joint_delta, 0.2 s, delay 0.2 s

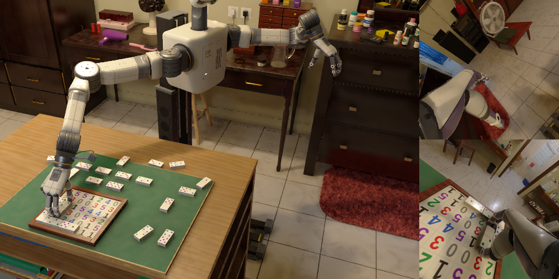R joints 87 120 -108 71 75 -36 36, 149 -875 860, 2 -3 -100, 31 -95 4, 56, tips 15 10 124, 23 81 126, 7 81 126, -10 43 56, -22 42 51. L joints 83 46 -53 107 63 -100 49, 569 214 1110, 0 0 -100, -100 0 0, 96, tips 15 12 123, 21 -106 124, 4 -106 125, -13 -107 122, -28 -104 102. Torso joints 650. Base. Camera 1151 -1399 1814, -50 67 -55, 80 60 2

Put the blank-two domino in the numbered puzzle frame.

R498525493544401543591511t500494500i500507500m500507500r500499501l501499501 L500501500501500500500500 B500500500
